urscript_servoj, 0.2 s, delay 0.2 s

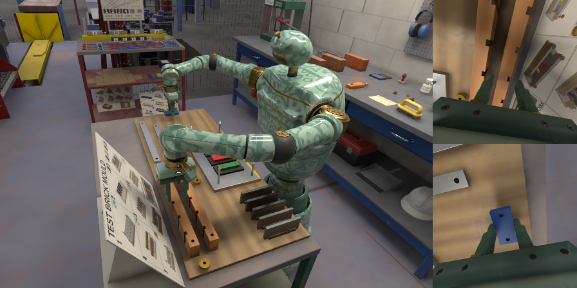R joints 110 70 -99 97 -122 107 -7, 497 -422 915, 0 0 -100, 0 -100 0, 35. L joints 109 25 -94 54 -122 113 83, 655 230 956, 1 1 -100, 100 0 1, 42. Torso joints 242. Base. Camera 818 854 1564, -35 -76 -54, -92 39 5
servoj([1.9123, 1.2243, -1.7235, 1.7012, -2.1284, 1.8691, -0.1230]) # right
rq_move(174) # right
servoj([1.8950, 0.4318, -1.6456, 0.9510, -2.1252, 1.9636, 1.4496]) # left
rq_move(158) # left
set_torso([0.242])
set_base([0.000, 0.000, 0.0000])

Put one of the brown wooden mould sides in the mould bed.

servoj([2.0001, 1.1623, -1.6634, 1.8765, -2.1356, 2.0351, 0.0321]) # right
rq_move(188) # right
